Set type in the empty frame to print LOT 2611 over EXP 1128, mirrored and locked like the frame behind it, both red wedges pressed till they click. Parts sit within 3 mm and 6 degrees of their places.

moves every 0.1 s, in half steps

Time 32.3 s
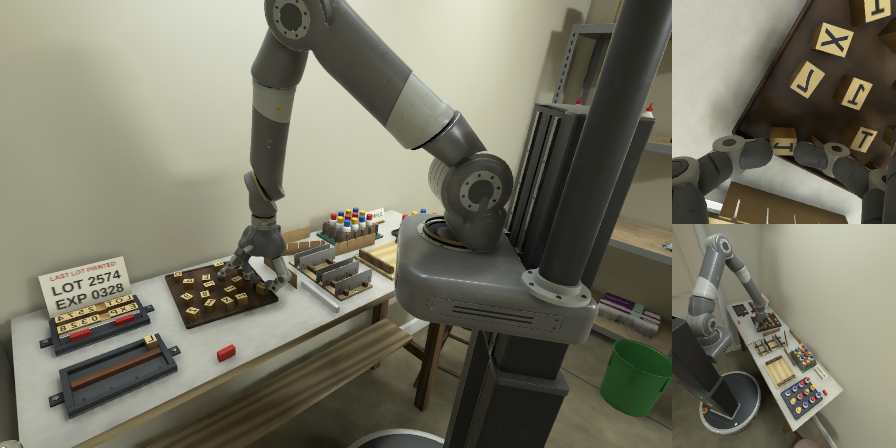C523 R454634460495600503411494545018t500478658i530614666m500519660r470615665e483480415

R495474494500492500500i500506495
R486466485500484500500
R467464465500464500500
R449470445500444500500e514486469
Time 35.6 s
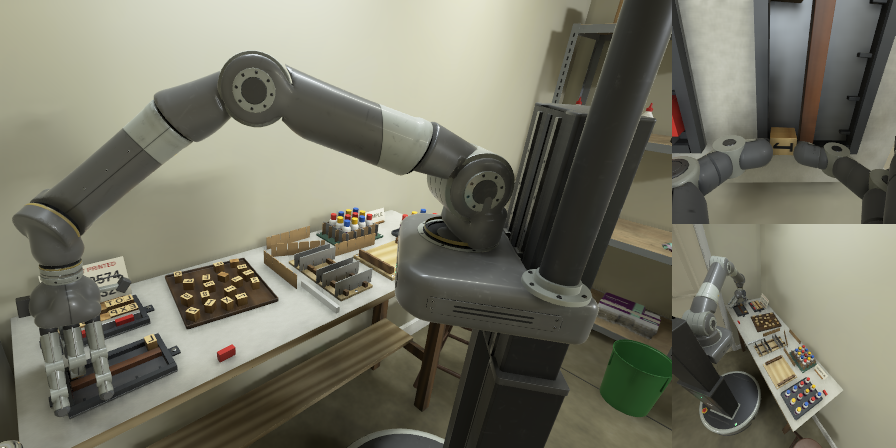C523 R382633383496599489565494424018t500478658i530616665m500519660r470614666e466509401

R496508500
R494502501
R496500500
R497500499
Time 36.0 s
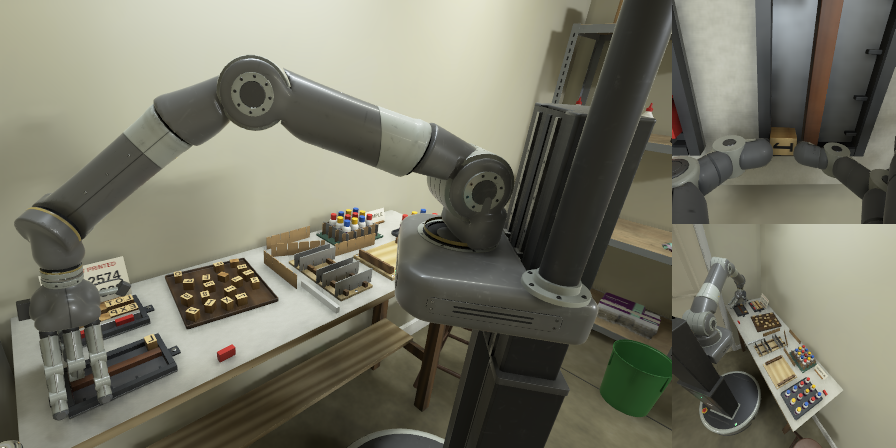C523 R381634383496599489565494424018t500478658i530616665m500519660r470614666e465510401

hold
hold
hold
Ri500502498m500499500r500503498
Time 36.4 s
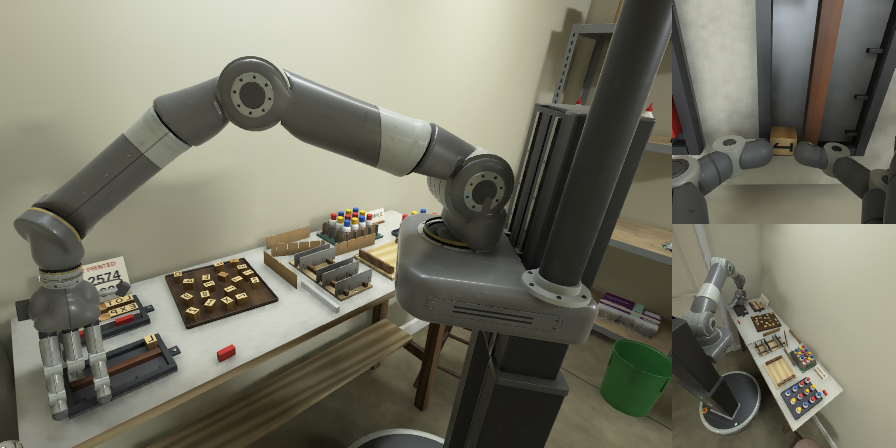C523 R381635383495599489565495424018t500478658i530616665m500519660r470614666e465510401

Rt500500499i500501500m500499500r500501500
Rt500498500m500502500
Rt500497500m500503500
Ri500502498m500504500r500501499
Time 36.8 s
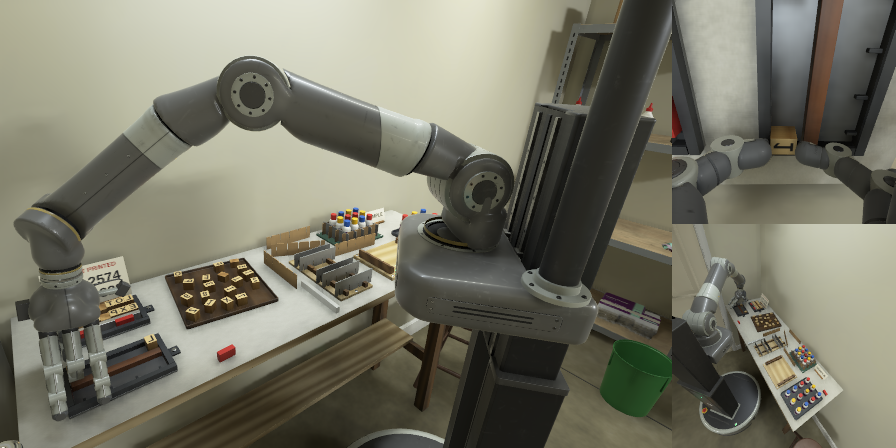C523 R381635383495599489565495424022t500476658i530616665m500521660r470615665e465510401

Ri500506496r500506496
Ri500507495r500508494
Ri500506495r500507494
R500498500i500504497r500505496
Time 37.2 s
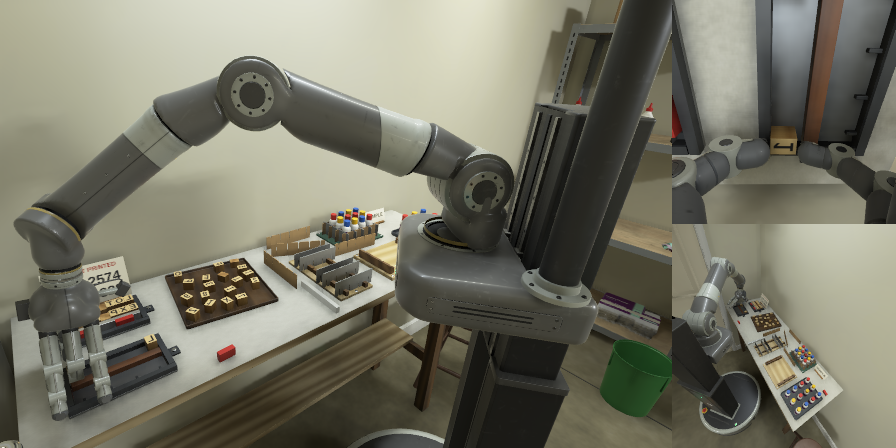C523 R381635383495599489565495424025t500475658i530621660m500523660r470622659e465510401

R500494500
R502490504i500503497r500502498
R504488509500502500500
R514482524500510500500
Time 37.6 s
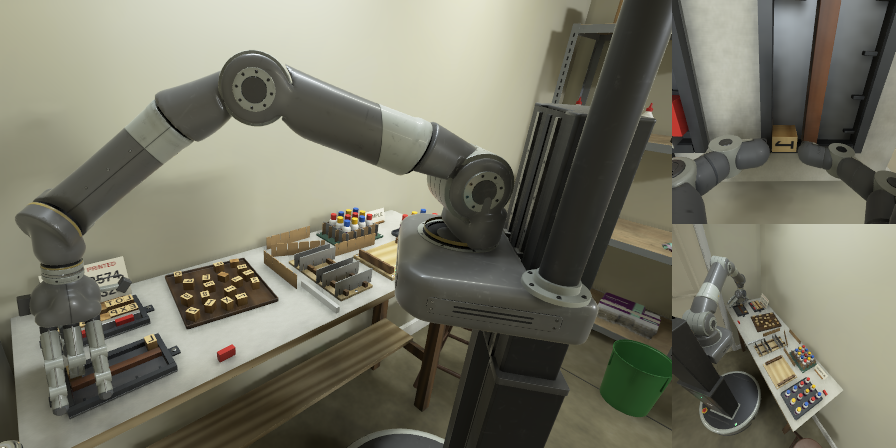C523 R381633384495599489564495423025t500475658i530624658m500523660r470624657e466509402

R529474546500522500500
R544470570501532497500
R556472589501538497500
R559476596501542497500
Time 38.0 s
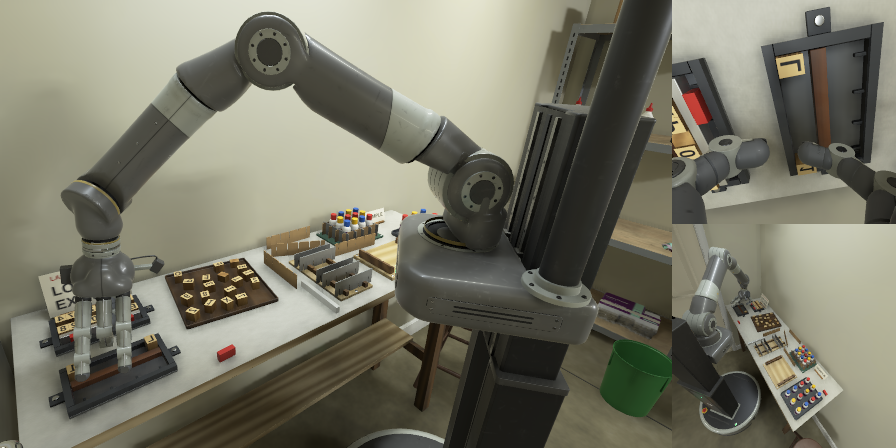C523 R392626401493599491542495409025t500475658i530624657m500523660r470625657e471496407

R561482599500544496500
R563490599500544496500e527458525
R562496601502544495500
R561498599502544495500
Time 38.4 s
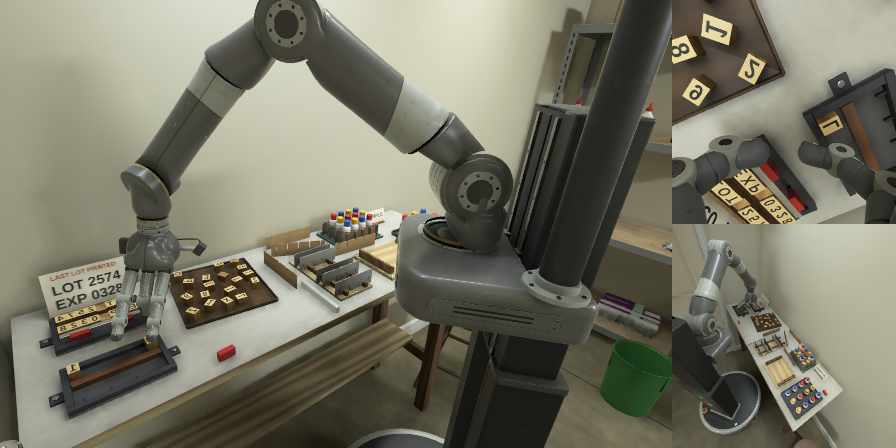C523 R404624420493600493513494401025t500475658i530624657m500523660r470625657e478486414

R561500599500544496500
R562502601500544496500
R561500599500544496500
R563500599500544496500e515488531
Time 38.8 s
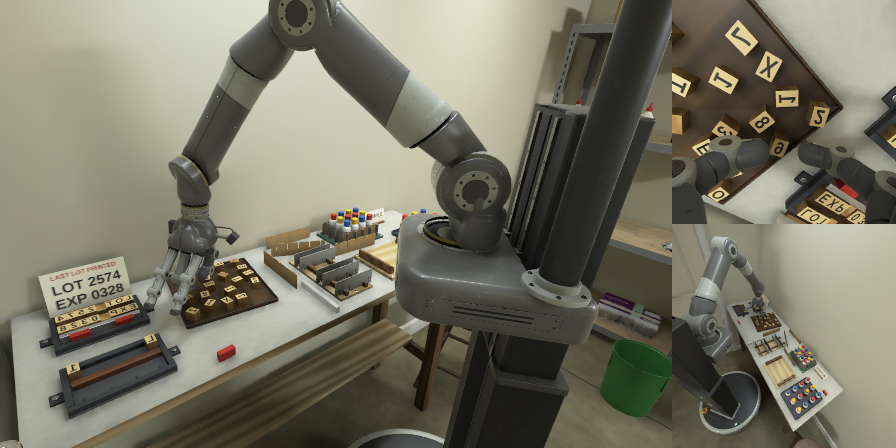C523 R420624445494600495474494404025t500475658i530624657m500523660r470625657e483481422

R560502598498544496500e512492530
R557506592498542496500e508498536
R553512588500538496500
R550518582500536496500
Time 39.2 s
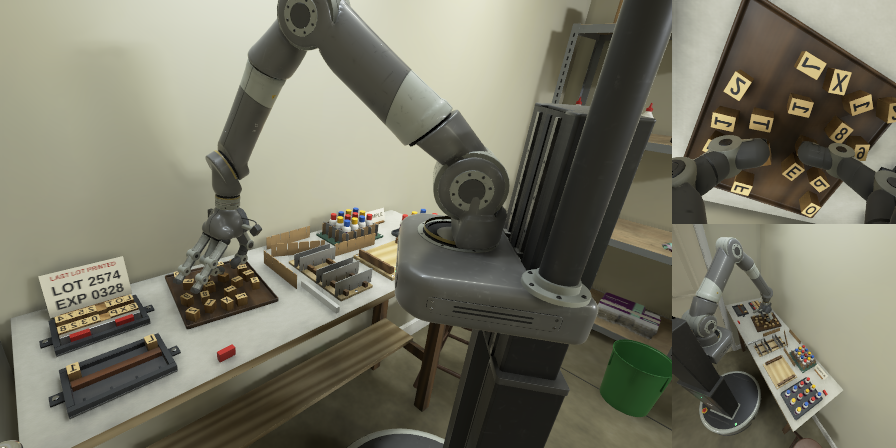C523 R433626465495600496445494416025t500475658i530624657m500523660r470625657e485480430

R546520573498534496500
R538518561499526498500
R527512543500518500500
R515506522500510500500
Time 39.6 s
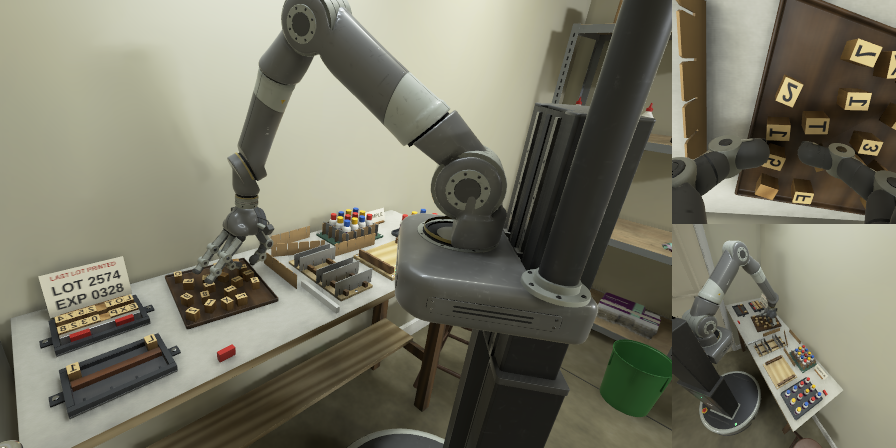C523 R440630476496600496431494428025t500475658i530624657m500523660r470625657e486482437

R504502509
hold
hold
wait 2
R502506499500502500500
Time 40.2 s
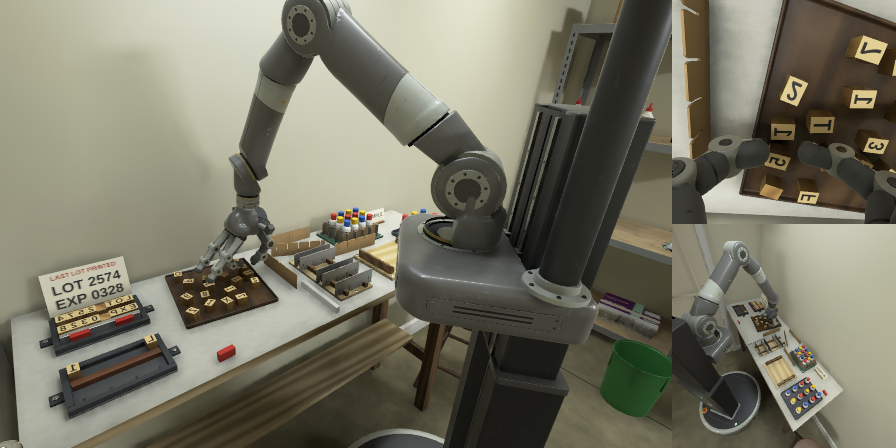C523 R440630477496600496431494428025t500475658i530624657m500523660r470625657e486482438

R502512499
R501518497
R499520498500502500500
R500516500
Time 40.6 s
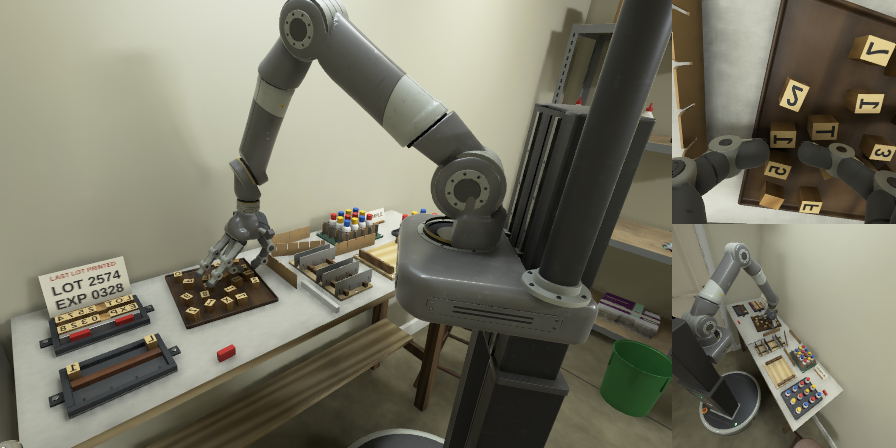C523 R441634477496600496429494429025t500475658i530624657m500523660r470625657e484484439

R500508500
R500504500
hold
hold
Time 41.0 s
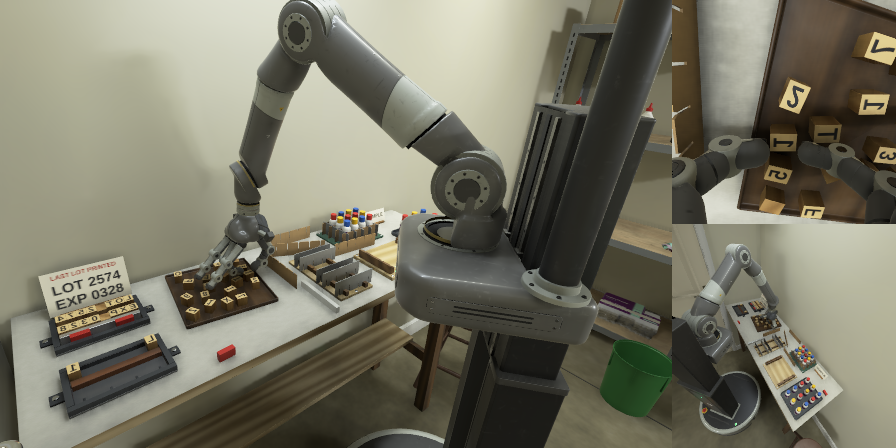C523 R440635477496600496429494430025t500475658i530624657m500523660r470625657e484485440

hold
Rt500505500m500495500
hold
Rm500495500
Rt500499500m500499499r500499501
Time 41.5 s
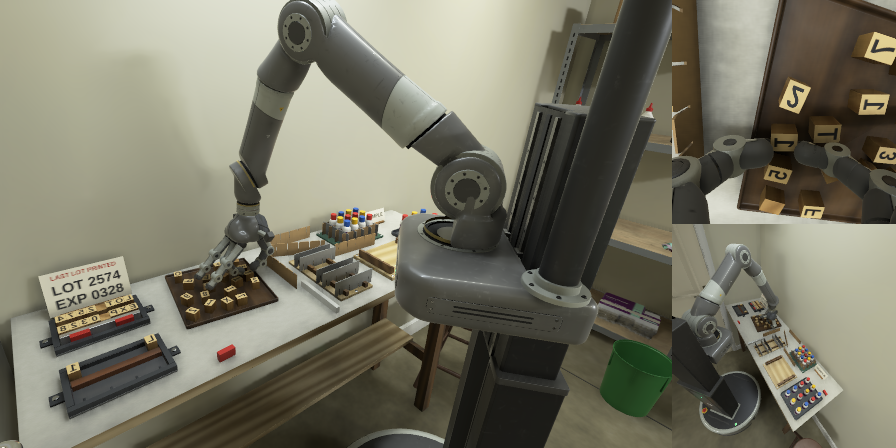C523 R440635477496600496429494430018t500478658i530624657m500519660r470625657e484485440

Rt500499500i500497503m500498499r500496503
Rt500500499i500495504r500495505
Ri500495505r500495505
Rr500496504
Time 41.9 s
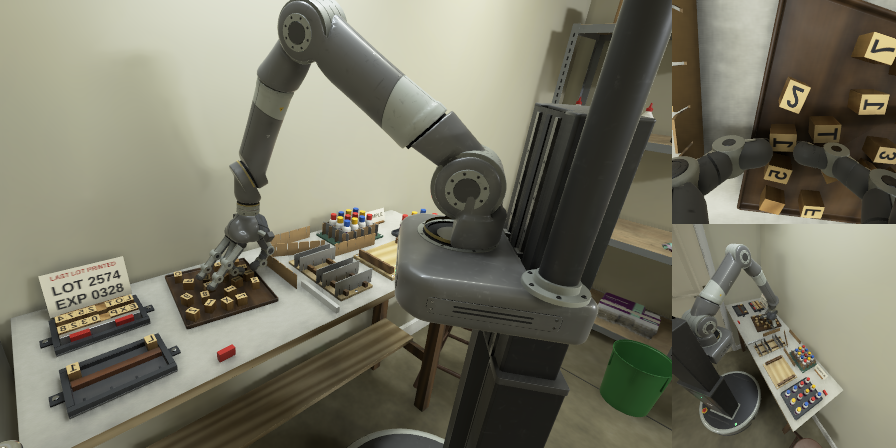C523 R441635477496600496429494430018t500477658i530620661m500519660r470621660e484485440

R502496499t500501500i500497502m500498499r500499500
R502488499i500498501r500501499
R497476495500502500500i500499501r500501499
R490464483500508500500i500499501r500498502e504480467
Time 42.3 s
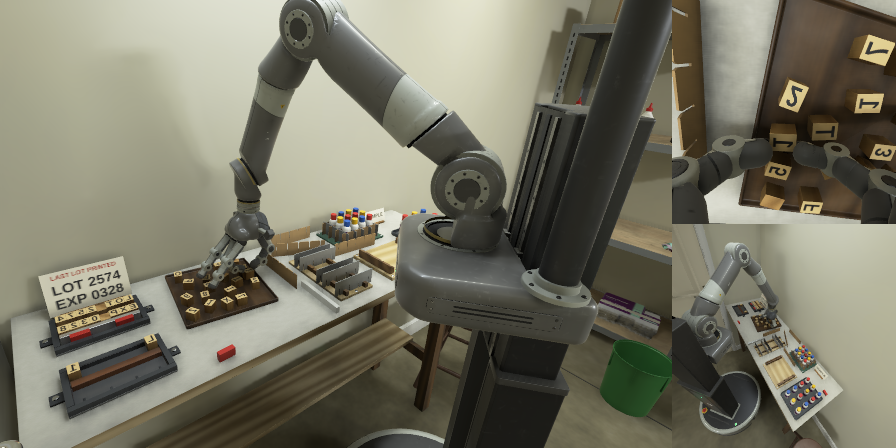C523 R441632476496600496429494430018t500477658i530618663m500518660r470620661e485483438

R477460460500520500500
R461466432500534500500i500499500r500499501
R450474413500546500500r500502498
R443478403501552497500
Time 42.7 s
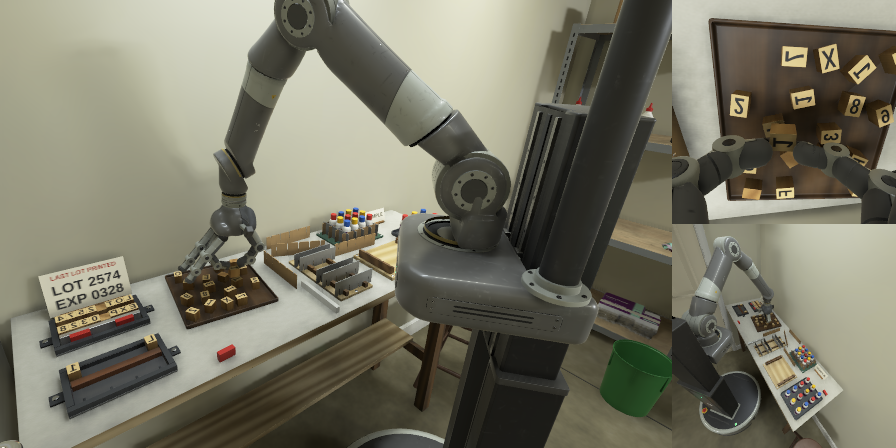C523 R432625463494600497414493449018t500477658i530616664m500518660r470618663e484479424

R440484398499552498500
R438492394500552500500e485518399
R441498395500554500500e486526396
R439498396500554500500
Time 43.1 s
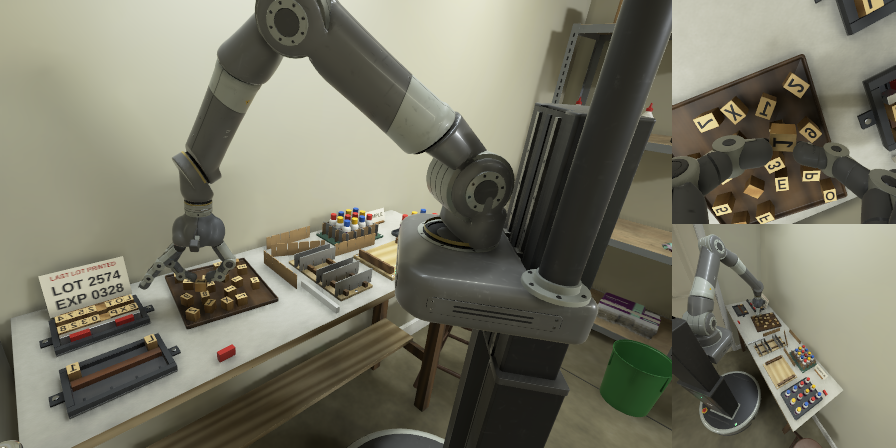C523 R421622443494600499402494483018t500477658i530617663m500518660r470616664e480483402

R439500396500554500500
R439500396501554502500
R440502398501554502500
R440502398500554500500
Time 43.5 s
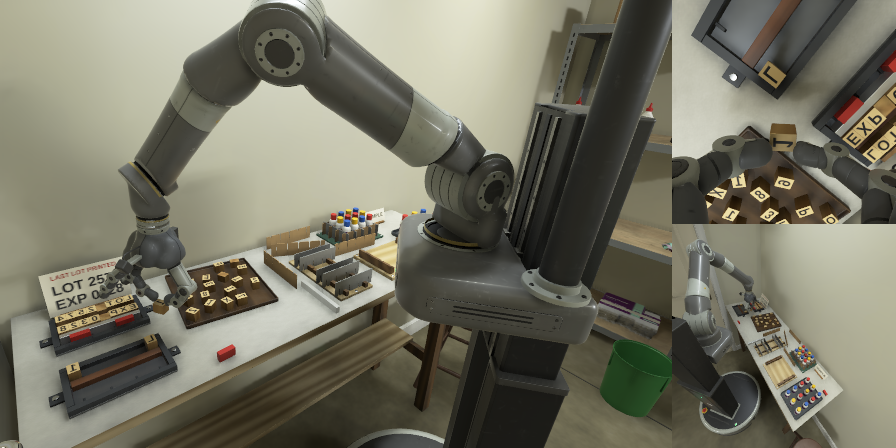C523 R405622418495600502405494529018t500477658i530617663m500518660r470616664e479492382

R444506401498552501500e498560426
R446510406499548503500
R450516415501544502500
R454518422501540502500
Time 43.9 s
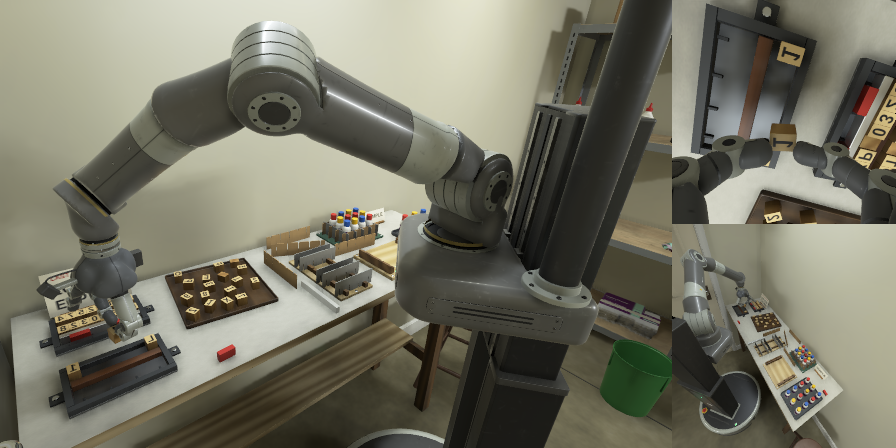C523 R393624397496600504422494562018t500477658i530617663m500518660r470616664e477506368

R463518438498534501500
R475512457498524501500
R486508476499512503500
R494502492
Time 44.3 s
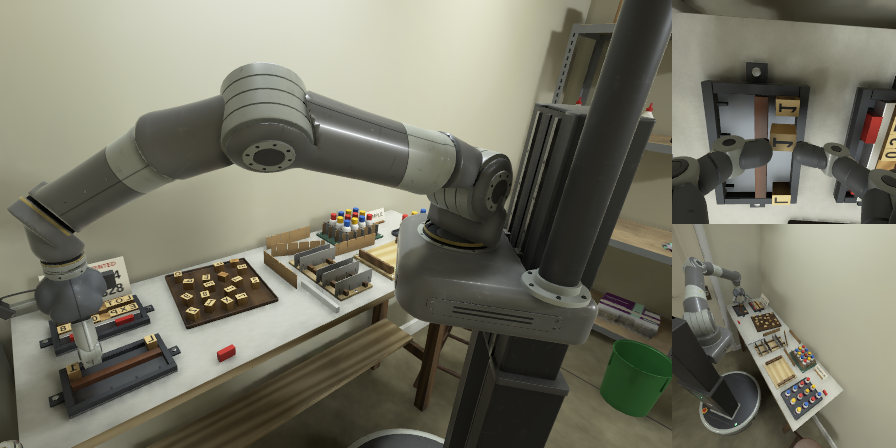C523 R387627387496600505435494576018t500477658i530617663m500518660r470616664e476515364

hold
hold
hold
R500500500
R500502500
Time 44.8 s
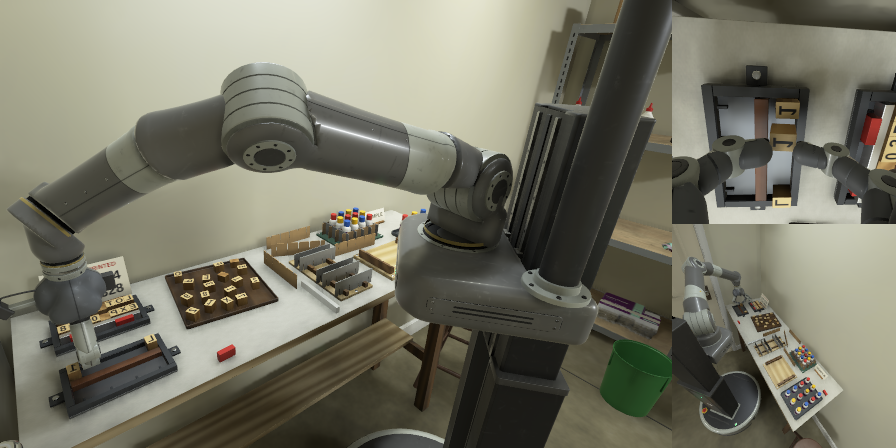C523 R386627387496600505435494576018t500477658i530617663m500518660r470616664e476515364

R501514502495500504500
R501526506490502511500
R503528505490502511500
R502524504493500508500
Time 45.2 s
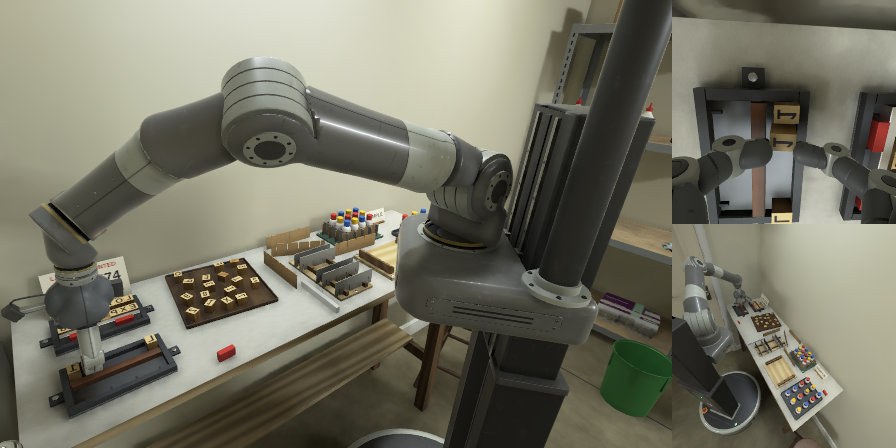C523 R387632387490600500436494577018t500477658i530617663m500518660r470616664e476513365

R498516501
R494508501
R493502499
R495500498
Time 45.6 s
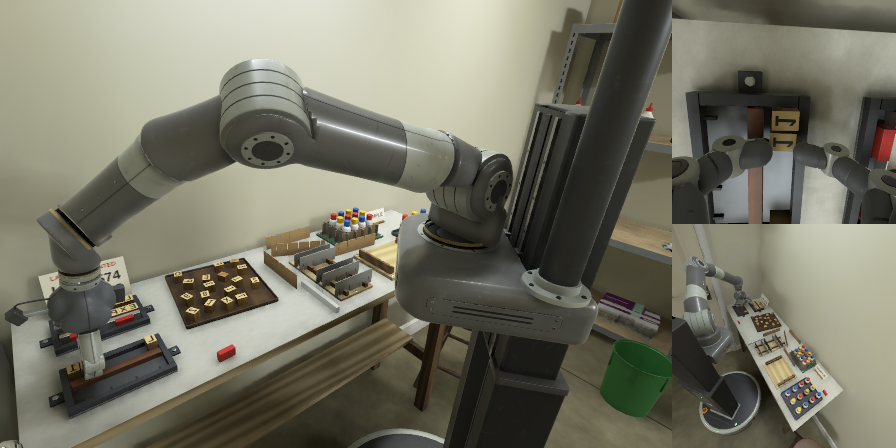C523 R386634387489599498436494577018t500477658i530617663m500518660r470616664e475514366

hold
hold
hold
Rm500499500r500502498
Rt500500499m500499500r500501500
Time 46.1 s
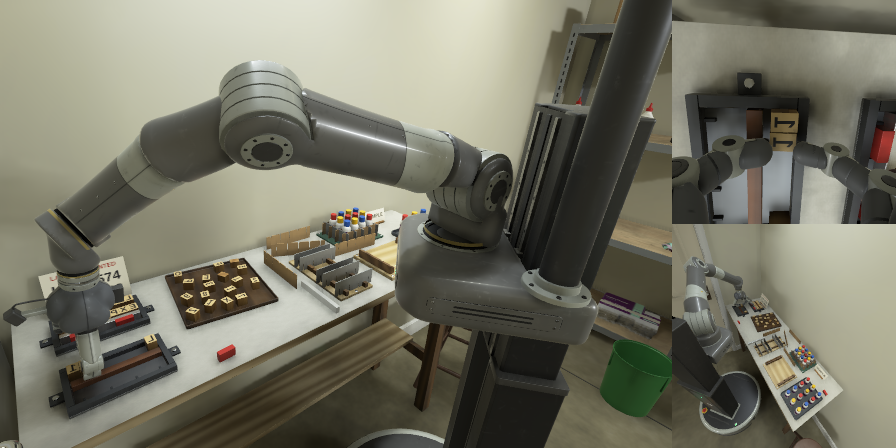C523 R385634387488599498436494577018t500477658i530617663m500518660r470615665e475515366

Rt500498500m500502500
Rt500497500m500503500r500501499
Ri500501499m500504500r500502499
Ri500504497r500505496
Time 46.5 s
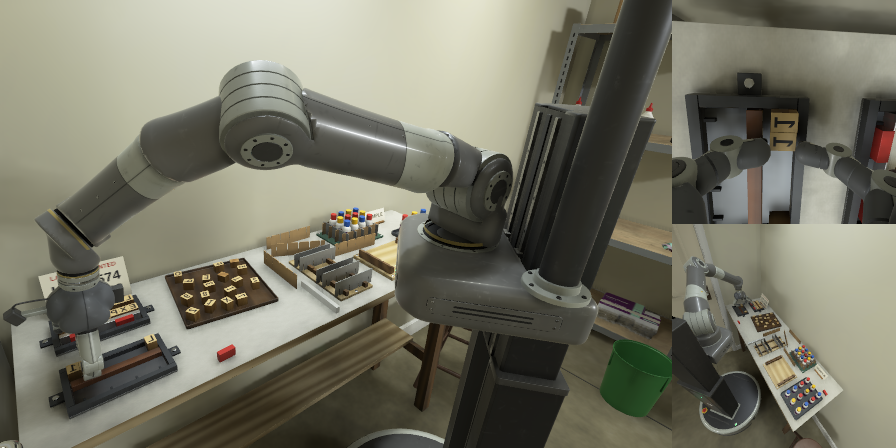C523 R385634387488599498436494577022t500476658i530617663m500520660r470616664e475515366

Ri500506496r500506495
Ri500506496
Ri500503497r500505496
R500496500i500501499r500504496
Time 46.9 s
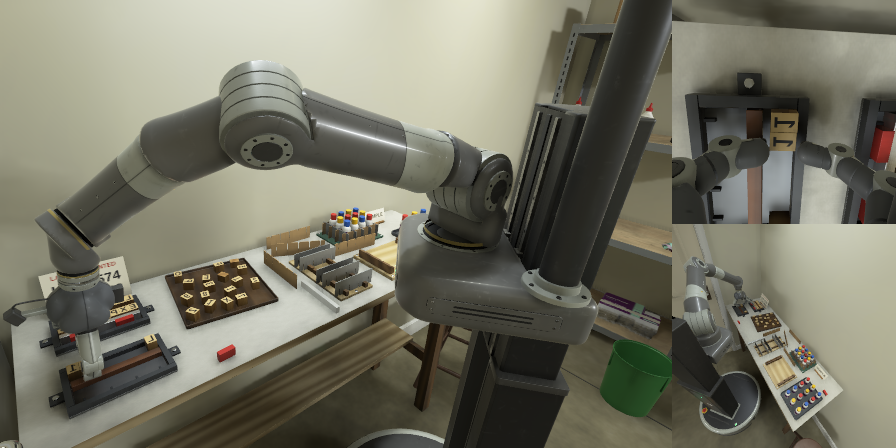C523 R385634387488599498436494577025t500475658i530623658m500522660r470622660e475515366

R502490504i500502498
R506486508i500505496
R517482525500498500500i500504496e507480501
R530476550502494499500i500502498
